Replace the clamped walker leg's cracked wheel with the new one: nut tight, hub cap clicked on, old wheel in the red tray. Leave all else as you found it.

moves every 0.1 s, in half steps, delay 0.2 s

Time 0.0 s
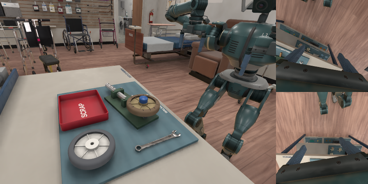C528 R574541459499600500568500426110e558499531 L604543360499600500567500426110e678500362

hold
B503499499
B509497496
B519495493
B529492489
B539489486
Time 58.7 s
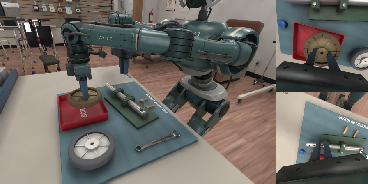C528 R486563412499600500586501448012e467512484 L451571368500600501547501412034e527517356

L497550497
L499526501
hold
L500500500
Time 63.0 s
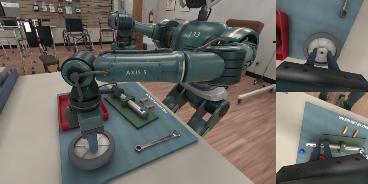C528 R486563412499600500586501448012e467513484 L473580319500600500547500411033e547522330

hold
L500474500
L501444501
L505414509
L516406520e516450496
L537426545e539454480
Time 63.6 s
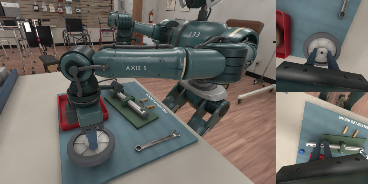C528 R486563412499600500586501448012e467513484 L473575319500600500547500411033e548520330

L557454567e555468468
L568482582e559482467
L571496587e555490471
L571504587e545494477
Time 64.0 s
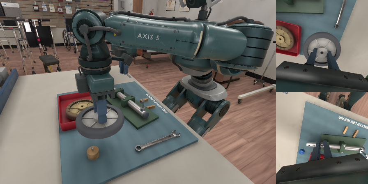C528 R486563412499600500586501448012e467512484 L480560328499600500547500411033e555511326

L571502587e539492483
L571504587e530494488
L569504586e523494492
L560504573e513496496
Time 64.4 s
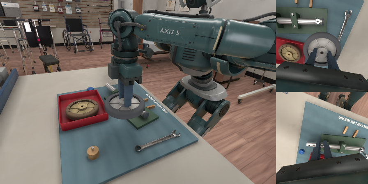C528 R486563412499600500586501448012e467512484 L495560347499600500547500411033e565509321

L546502558e507494499
L524502532
L508500512
hold
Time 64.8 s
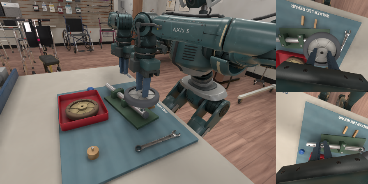C528 R486563412499600500586501448012e467512484 L507561362499600500546500411033e569508320

hold
L500508500
L500518500
L499532499
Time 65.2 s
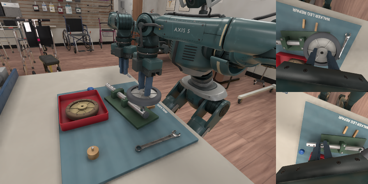C528 R486563412499600500586501448012e467512484 L508561363499600500547501411033e569508320

L500542500
L500540500
L500532500
L499516501
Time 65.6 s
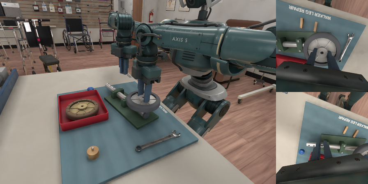C528 R486563412499600500586501448012e467512484 L508569363499600500547500411033e569511319

hold
hold
L500500500500500500519
hold
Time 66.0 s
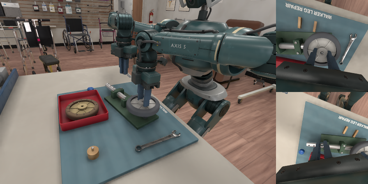C528 R486563412499600500586501448012e467512484 L508572363499600500547500412033e568513319

hold
hold
R502500496 L500496500
R511498476 L501470499
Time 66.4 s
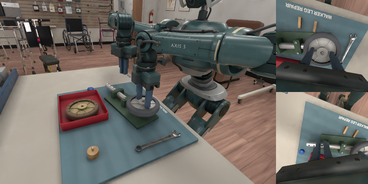C528 R486563412499600500586501448012e467512484 L508572363499600500547500411052e568513319

R520496451 L504446493500500500470
R532494429 L514450468e531482493
R537492416 L527470442e551494485
R540492411 L538488418e572510477
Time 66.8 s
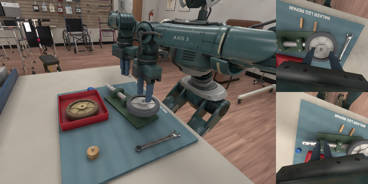C528 R489562405499600501586501448012e468512479 L508565362499600500547500411043e569511319

R540492411 L544498407e580518477
R540492411 L549502400e584520482
R540492411 L549504400e583524486
R541494412 L547502398e577522491
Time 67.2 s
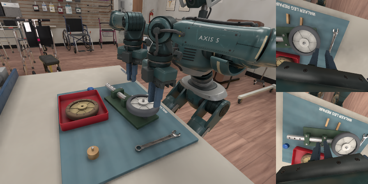C528 R497561386499600501586501448012e474511460 L517562345499600500547501412022e583512315

R540496416 L546502403
R533506433 L540500416
R526516454 L530502436
R514514476 L515500464
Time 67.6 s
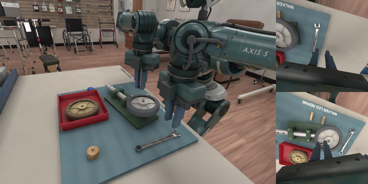C528 R506560368499600501586501448012e485510442 L527563324499600500547501412022e600516313

hold
R500502500
hold
hold
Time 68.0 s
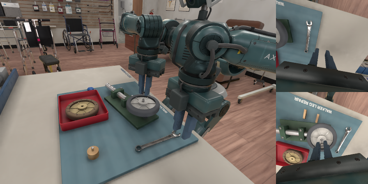C528 R509562364499600500586501449012e490512436 L530563317499600500547500412022e605518313

hold
R499514501
R499526501
R500528500
R500520500
